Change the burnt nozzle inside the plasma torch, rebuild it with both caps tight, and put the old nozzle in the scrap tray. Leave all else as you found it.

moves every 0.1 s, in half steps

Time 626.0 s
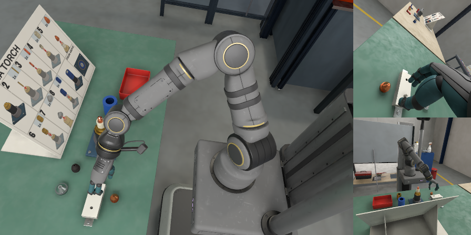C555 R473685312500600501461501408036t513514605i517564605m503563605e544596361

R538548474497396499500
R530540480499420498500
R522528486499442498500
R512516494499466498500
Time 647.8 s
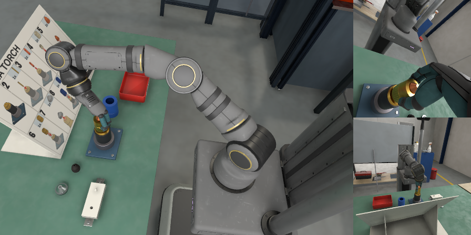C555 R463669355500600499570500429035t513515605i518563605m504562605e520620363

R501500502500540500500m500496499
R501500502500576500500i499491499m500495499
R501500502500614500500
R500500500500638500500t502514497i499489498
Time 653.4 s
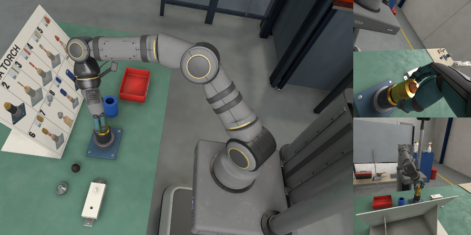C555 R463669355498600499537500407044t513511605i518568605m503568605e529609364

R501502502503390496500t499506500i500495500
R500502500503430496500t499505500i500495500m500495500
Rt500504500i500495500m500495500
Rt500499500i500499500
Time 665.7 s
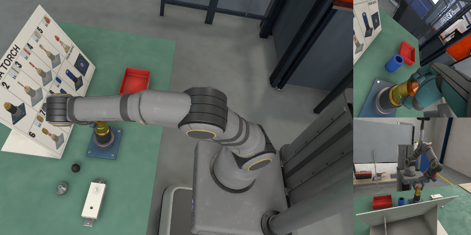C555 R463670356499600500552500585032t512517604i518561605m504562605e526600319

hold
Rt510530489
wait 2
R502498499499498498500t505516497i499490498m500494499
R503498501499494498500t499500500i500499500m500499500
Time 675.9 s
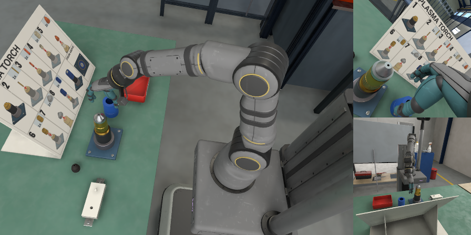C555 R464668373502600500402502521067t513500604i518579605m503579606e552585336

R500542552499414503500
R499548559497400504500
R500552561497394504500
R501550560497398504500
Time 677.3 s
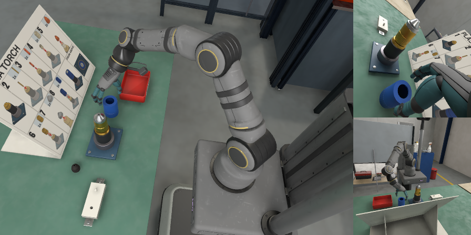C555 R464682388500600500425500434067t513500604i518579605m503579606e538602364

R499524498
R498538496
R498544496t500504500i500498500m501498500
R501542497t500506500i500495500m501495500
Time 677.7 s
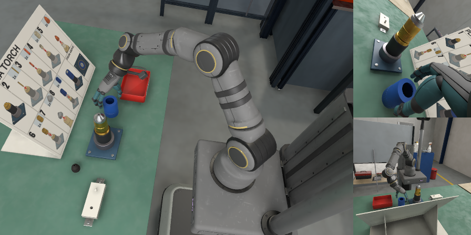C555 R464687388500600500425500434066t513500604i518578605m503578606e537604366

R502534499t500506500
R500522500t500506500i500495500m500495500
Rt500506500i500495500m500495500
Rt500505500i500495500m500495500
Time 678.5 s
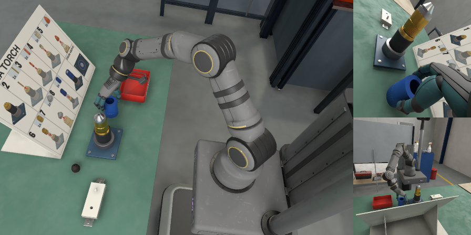C555 R464691388500600500425500434049t513508604i518570605m504569605e536605367

Rt501519498i500489499m500496499
Rt501521497i500488499m500493499
Ri500487498m500492498
Ri499486498
hold
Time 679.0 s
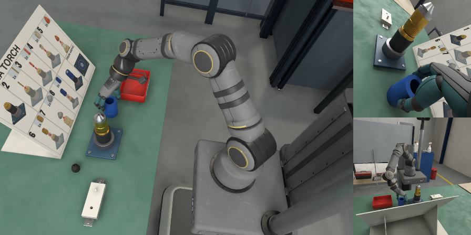C555 R464691388500600500425500434046t513511605i518569605m504569605e536605367

R500492500t501520497
R500478500500496500500
R500452496500490500500
R500420487500478500500
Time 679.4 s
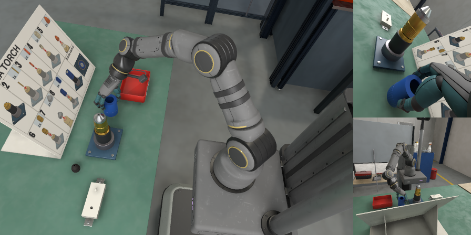C555 R464689388500600500426500433046t513510605i517569605m503569605e537605366

R499390476500466500500
R498364465500454500500
R498348456500444500500
R497342450500440500500
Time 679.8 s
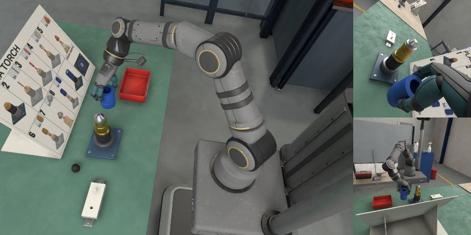C555 R464669383500600500443500418046t513510605i517569605m503569605e538601362

R499350440500438500500
R498372425499438498500
R497408407499440498500
R496446392499444498500
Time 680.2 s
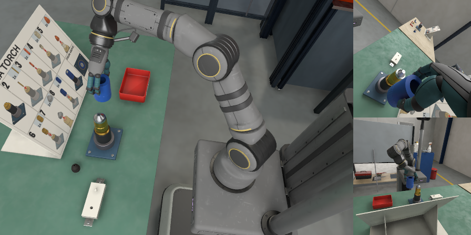C555 R464647372500600500474500403046t513510605i517569605m503569605e535600359

R498482395500452500500
R498506418500464500500
R500516446500476500500
R500514473
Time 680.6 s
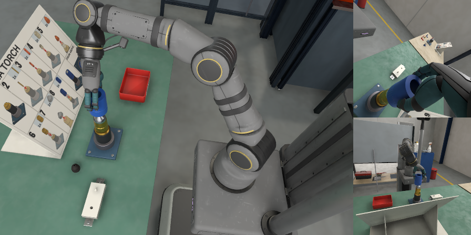C555 R464646357500600500497500400046t513510605i517569605m503569605e534598354

hold
hold
hold
hold
R498504501499492498500
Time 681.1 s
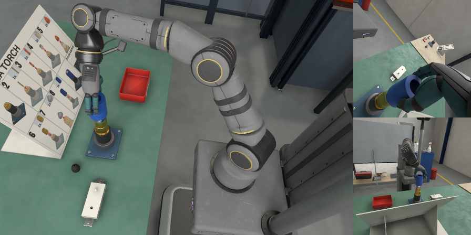C555 R464647356500600500499500400046t513510605i517569605m503569605e534598354

R498512501499484498500
R497524499499470498500
R499534498500458500500
R500546500500442500500
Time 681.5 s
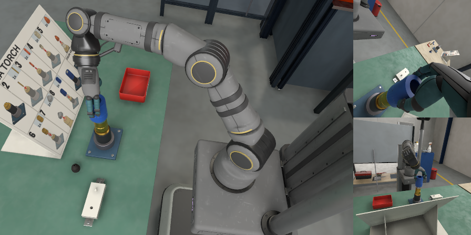C555 R464650356500600500513500401046t513510605i517569605m503569605e530602355

R500556500500430500500
R498560501500424500500
R497558499500426500500
R499548498500438500500
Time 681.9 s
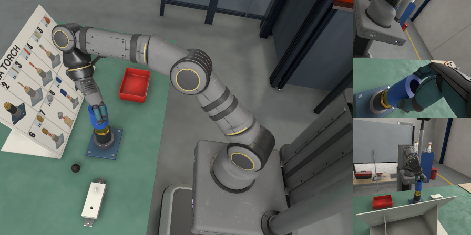C555 R463659356500600500551500414046t513510605i517569605m503569605e522610355

R499538498500450500500
R500530500500462500500
R501526502500470500500
R500522500500474500500
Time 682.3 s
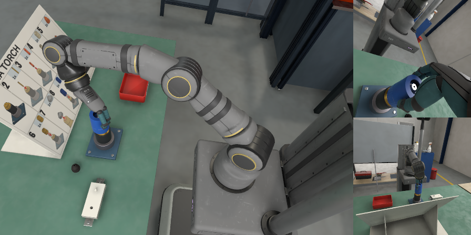C555 R463665356500600500571500430046t513510605i517569605m503569605e518615354

R500520500500480500500
R500514500500486500500
Rt500520496m500493499
hold
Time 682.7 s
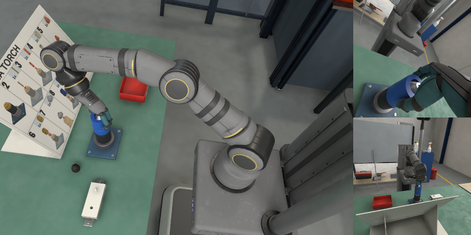C555 R463668356500600500577500437046t514510605i517569605m503569605e517616353

hold
hold
R499502498500534500500
R500502500500570500500
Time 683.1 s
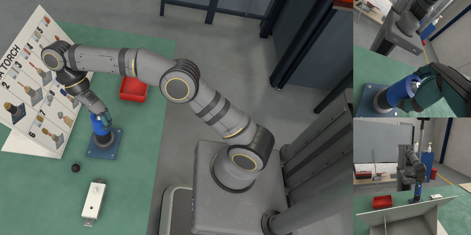C555 R463668356500600500572500431046t514510604i518569605m503568605e517616354

R500502500500612500500
R499502498500636500500
R497502499500652500500
R497502499498660501500
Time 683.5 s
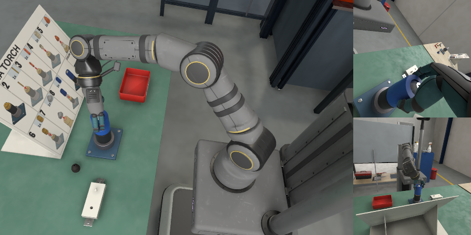C555 R464668355500600501507501400046t513510604i518568605m503568605e528605357

R498502501498662501500
R498502501498662501500
R499502503500660500500t499521497i499489499m501495500
R499502503500656500500
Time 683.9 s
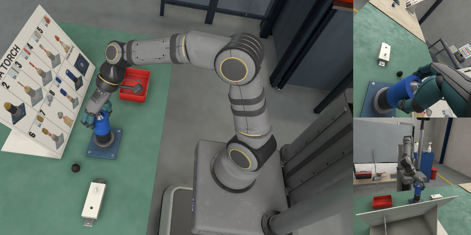C555 R464668355501600500425501433046t512510604i518568605m504568605e544590349

R500502504500640500500
R502502504500624500500
R502504504500610500500t503521497m500493499
R500504504501596502500
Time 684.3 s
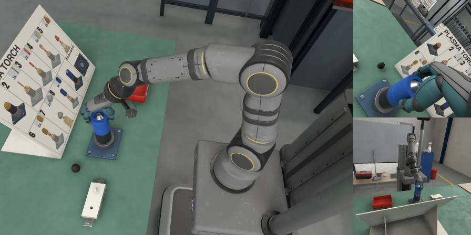C555 R464668355501600500400501498046t512512604i518570605m504570606e554584337

R499504503501584502500t503519497i499486498m500491499e511494461
R498504501500576500500
R498502501502574499500
R498504501502582499500
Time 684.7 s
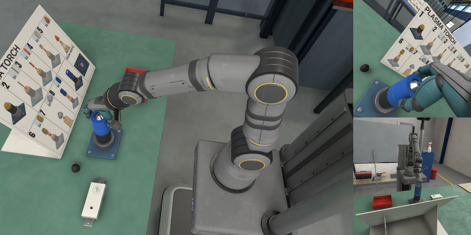C555 R464668355500600498409501541045t512512604i518570605m504570606e556583332

R499502503504592498500e473506469
R499502503504604498500
R500502504505620497500
R500502504505636497500
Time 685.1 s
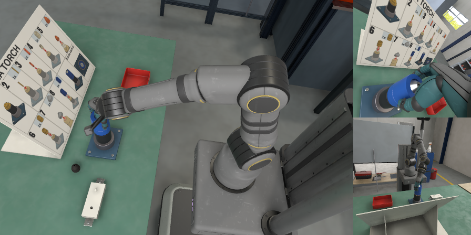C555 R464668355500600498448502585046t513511604i518570605m504570606e551585327

R500502504504650498500
R499502503504656498500
R501502502503658496500
R500502500503658496500
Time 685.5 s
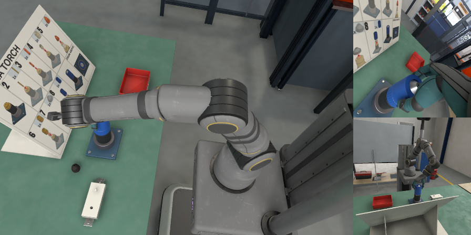C555 R463668355499600499532501595046t513510605i518568605m504569606e534593320

R500502500501648497500
R502504499500630496500t501519497i499489499m500494499
R502504499500568496500t501508500i500495500m500497500
R502504499500494496500t500499500i500501500m501500500
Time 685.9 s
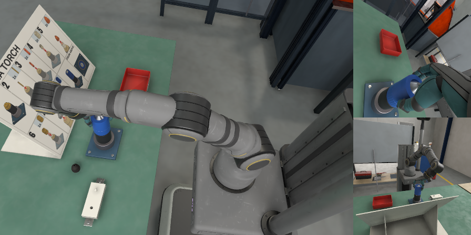C555 R463668356499600500581501558046t513510605i518569605m504569606e519606321

R502502499499424498500t500499500m500501500
R502502499499378498500t500499500i500502500m500502500
R500500500500354500500t500498500i500502500m500503500
R500498500502344499500t500496500i500504500m500504500
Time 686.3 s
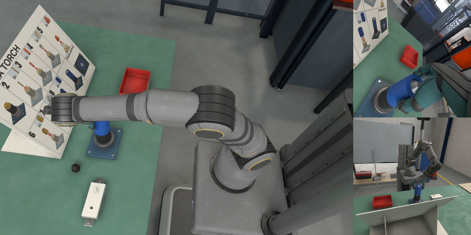C555 R463668356500600499531501595052t514507605i518571605m504571606e529597318

R500498500502340499500t499494500i500505500m500506500
R500500500502340499500t499496500
R501500497500350500500m499502499
R502500499500364500500
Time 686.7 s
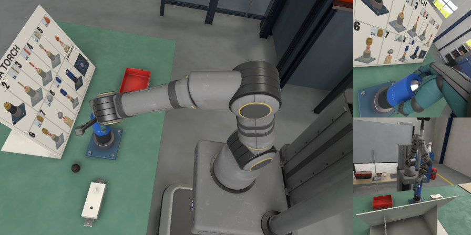C555 R464669355501600499447501585060t513503605i518576605m504576606e547586324

R501498497500376500500
R498498501501392502500
R498496505501408502500
R497496508502420504500e513498529
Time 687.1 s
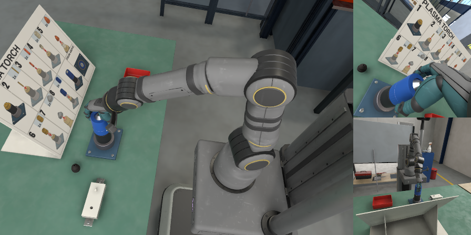C555 R464669355502600499408502540060t513503605i518576605m503576605e555584330

R497496508501426502500
R498498505501422502500
R496498502499410503500e487508545
R496496500499402503500
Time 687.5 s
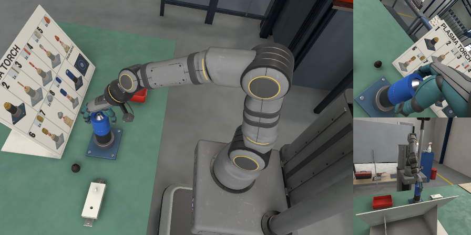C555 R464669355502600501400502502060t513503605i518576605m503576605e554584335

R494496501497388504500
R496496500496370502500
R496498500496354502500e435548592
R499500503498344501500
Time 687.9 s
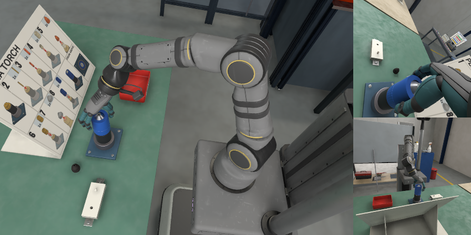C555 R463668355500600501428501430060t513503605i518576605m503576605e547588346

R500500504498342501500
R503500505497340499500
R502502504499340498500
R502504504501340497500
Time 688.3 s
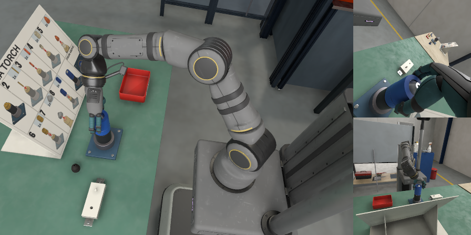C555 R463668355499600500510500401060t513503605i518576605m503576605e533601358

R502504504501350497500t500504500i500495500m500495500
R502502504503366496500
R502502504503398496500i500495500m500495500
R503500501503438496500t500504500i500495500m500495500
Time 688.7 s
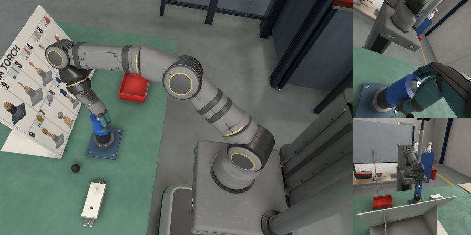C555 R463668355499600499573500431052t513506605i518571605m503571605e519615356

Ri500495500m500495500
R501500502t500504500i500499500m500495500
Rt500499500i500501500m500498500
Rt500506500i500495500
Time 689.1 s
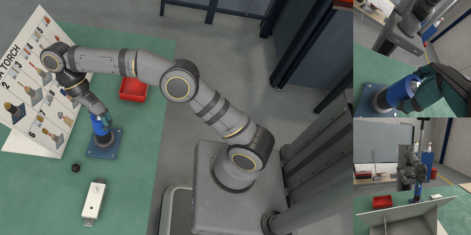C555 R463668355500600500578500437049t513507605i518570605m503568605e517616354

R501500502500506500500t500513499i500489499m500496499
R501500502500534500500t501520497i499486498m500493498
R501500502500570500500
R501500502500608500500t502520497i499486498m501492499
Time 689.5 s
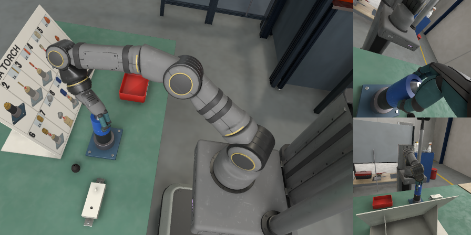C555 R463668355500600500567500426045t512510605i518568605m503567605e519614356

R500500500500634500500
R500500500500650500500
R500500500499658498500
R501500502499662498500
